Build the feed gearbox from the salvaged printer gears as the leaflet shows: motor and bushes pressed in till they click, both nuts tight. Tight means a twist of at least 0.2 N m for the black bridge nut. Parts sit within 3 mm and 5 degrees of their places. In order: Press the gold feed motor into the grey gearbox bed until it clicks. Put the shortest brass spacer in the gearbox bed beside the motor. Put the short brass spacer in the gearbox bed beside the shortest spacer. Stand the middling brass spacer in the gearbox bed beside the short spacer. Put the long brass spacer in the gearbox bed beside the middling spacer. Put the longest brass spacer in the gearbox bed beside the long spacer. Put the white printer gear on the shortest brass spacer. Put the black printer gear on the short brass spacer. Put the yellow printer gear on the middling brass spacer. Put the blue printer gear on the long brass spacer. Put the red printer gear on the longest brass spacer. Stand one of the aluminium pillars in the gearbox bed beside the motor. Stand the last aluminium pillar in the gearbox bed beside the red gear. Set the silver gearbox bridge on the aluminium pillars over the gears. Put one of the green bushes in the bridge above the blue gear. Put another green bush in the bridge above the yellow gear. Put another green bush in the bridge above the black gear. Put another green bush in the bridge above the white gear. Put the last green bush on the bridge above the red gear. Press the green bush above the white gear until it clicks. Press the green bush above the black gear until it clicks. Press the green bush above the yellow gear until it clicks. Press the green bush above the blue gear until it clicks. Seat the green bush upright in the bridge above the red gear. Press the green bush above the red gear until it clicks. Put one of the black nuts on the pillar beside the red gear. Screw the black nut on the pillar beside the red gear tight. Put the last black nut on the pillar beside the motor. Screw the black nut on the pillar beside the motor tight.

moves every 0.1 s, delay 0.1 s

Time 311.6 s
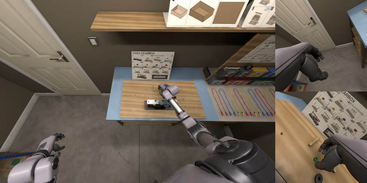C563 R556704358500600500473500596032t515524625i523571625m505571625r489540566l473538559e588646258 L381665243500600500551500414044t515482624i523424626m505424625r487424622l466423609e425637149 E471562

R500513500t500506499i500497500m500498500r500500498l500500499
R500509500t500500499i500499500m500501500r500500499l500500501
R500506500t500504499i500497500m500498500l500500499
Rt500498500i500499500r500500501l500500501
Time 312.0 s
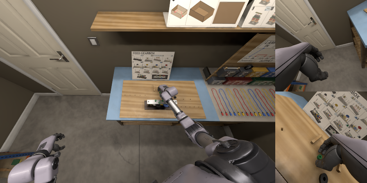C563 R556709359500600500473500596027t515527624i522569625m505570625r489540565l473538559e585647258 L381665243500600500551500414044t515482624i523424626m505424625r487424622l466423609e425637149 E471562

hold
Ri500501500
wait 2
Rt500502500i500496500m500497500
Rt500504500i500495500m500496500
R500500499m500496500
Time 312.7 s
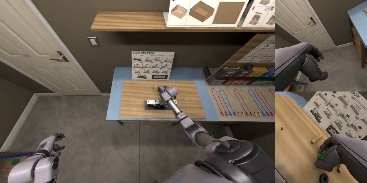C563 R556710359500600500473500596026t515526624i522568625m505568625r489540566l473538560e585647258 L381665243500600500551500414044t515482624i523424626m505424625r487424622l466423609e425637149 E471562

Rt500503500i500495500m500495500
Rt500503500i500495500m500495500
Ri500495500m500495500
Rt500503500i499495500m500495500
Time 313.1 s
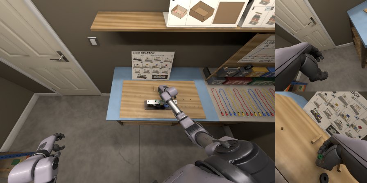C563 R556710358500600500473500596016t515530624i522561625m505562625r489540566l473538560e585647258 L381665243500600500551500414044t515482624i523424626m505424625r487424622l466423609e425637149 E471562

Rt500503500i500495500m500495500
Rt500503500i499494500m500495500
Rt500501500i500498500m500499500
Rt500506498i500497498m500499498r500500499l500500499
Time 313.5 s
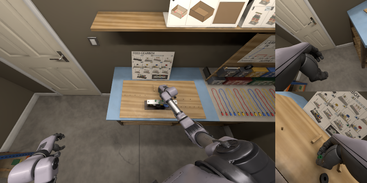C563 R556710358500600500473500596010t515532624i521557626m505557626r489540566l473538560e585647258 L381665243500600500551500414044t515482624i523424626m505424625r487424622l466423609e425637149 E471562

Rt501511497i500496498m500497498r500500497l500500497
Rt501512497i500495498m500496498
Rt501511497i500495498m500495498r500500497
Ri499494498m500494497r500500497l500500498
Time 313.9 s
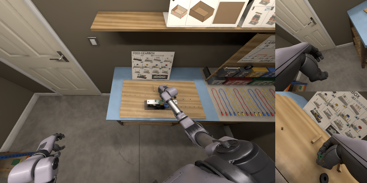C563 R556710358500600500473500596008t515534624i521556625m505557625r489540563l473538558e585647258 L381665243500600500551500414044t515482624i523424626m505424625r487424622l466423609e425637149 E471562

Rl500500498
Rr500500497l500500498
Rm500494498r500501497l500500498
hold
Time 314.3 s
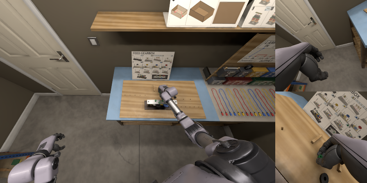C563 R556710358500600500473500596007t515534624i521556625m505557625r489540560l473538555e585647258 L381665243500600500551500414044t515482624i523424626m505424625r487424622l466423609e425637149 E471562

Rr500501498l500501498
hold
R500494500r500501498l500501498
R499483500
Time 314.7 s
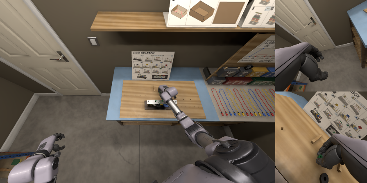C563 R556710358500600500473500596007t515534624i521556625m505557625r488541557l473538553e585647258 L381665243500600500551500414044t515482624i523424626m505424625r487424622l466423609e425637149 E471562

R492474501500498500500
R479471501500496500500r500501499l500501499
R467471501500493501500t500506498i500496498m500496498
R460472500500492501500l500501499
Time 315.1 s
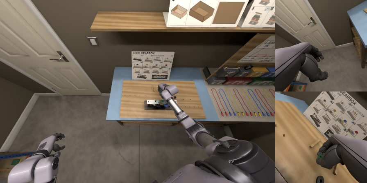C563 R552701358500600500471500596007t515534624i521556625m505557625r488542556l473539552e585647258 L381665243500600500551500414044t515482624i523424626m505424625r487424622l466423609e425637149 E471562

R460474500500492501500i500496499
R459474500500492501500t500508498
R458475500500491502500
R458476500500491502500
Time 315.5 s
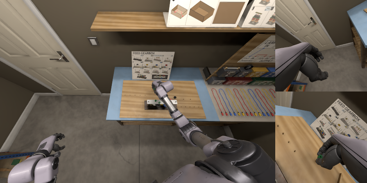C563 R536690358498600501460499592008t515533624i521556625m505556625r488543555l472540551e575648260 L381665243500600500551500414044t515482624i523424626m505424625r487424622l466423609e425637149 E471562

R462481500500492501500
R469489501501494501500
R479495500500496501500
R492499500
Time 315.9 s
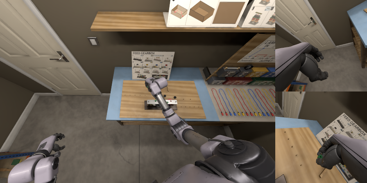C563 R520682358496600501450497587008t515533624i521556626m505557625r488543555l472540551e563648262 L381665243500600500551500414044t515482624i523424626m505424625r487424622l466423609e425637149 E471562

hold
hold
hold
B498499501
B493495503
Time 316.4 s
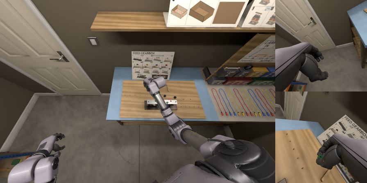C563 R518682358496600501449497586008t515533624i521556626m505557625r488543555l472540551e561648263 L381665243500600500551500414044t515482624i523424626m505424625r487424622l466423609e425637149 E471562

B485488507
B477482511
R501500499 B469476514
B462470518
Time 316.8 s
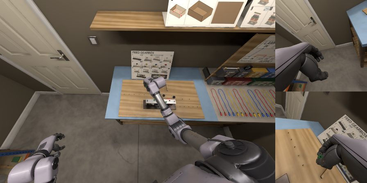C562 R522679357496600501450497587008t515533624i521556626m505557625r488543555l472540551e564646261 L383662243500600500550500413044t515482624i523424626m505424625r487424622l466423609e426634149 E471562

B456466520
B452462523
B447459525
B445457526
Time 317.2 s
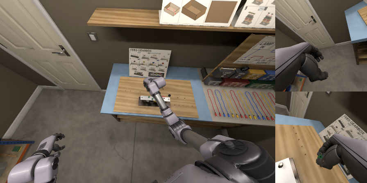C562 R525684360496600501451497587008t515533624i521556626m505557625r488543555l472540551e567650265 L386667247500600500549500413044t515482624i523424626m505424625r487424622l466423609e429639153 E471562

B443455527
B444456526
B444456527
B448459525
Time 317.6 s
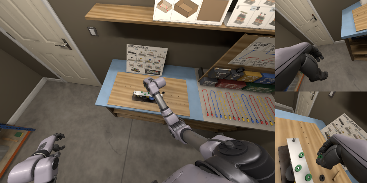C562 R525682360496600501451497587008t515533624i521556626m505557625r488543555l472540551e566649264 L385666247500600500549500413044t515482624i523424626m505424625r487424622l466423609e428637153 E471562

B450460524
B454464521
B459468519
B467475516
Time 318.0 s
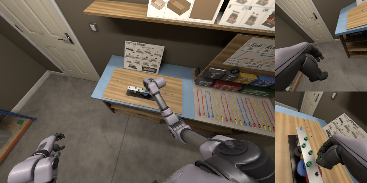C562 R526682359496600501450498586008t515533624i521556626m505557625r488543555l472540551e569649264 L388666245500600500550500413044t515482624i523424626m505424625r487424622l466423609e432637151 E471562

B474480513
B481485509
B490492505
hold
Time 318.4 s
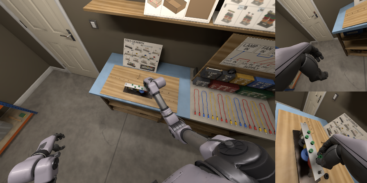C562 R518684358496600501451498587008t515533624i521556626m505557625r488543555l472540551e559650263 L379667246500600500549500413044t515482624i523424626m505424625r487424622l466423609e421639152 E471562

hold
hold
hold
hold
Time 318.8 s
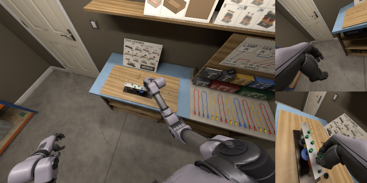C562 R520682361496600501451497587008t515533624i521556626m505557625r488543555l472540551e561648265 L380665249500600500549500413044t515482624i523424626m505424625r487424622l466423609e422637155 E471562

R500503502
R500505503
R500504502501500500500
hold
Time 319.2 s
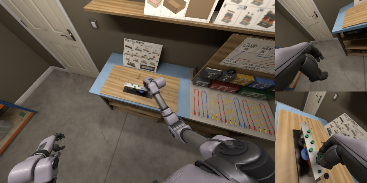C562 R520683362496600501451498587008t515533624i521556626m505557625r488543555l472540551e561648265 L380665249500600500549500413044t515482624i523424626m505424625r487424622l466423609e422637155 E471562

hold
hold
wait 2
R499500500
hold
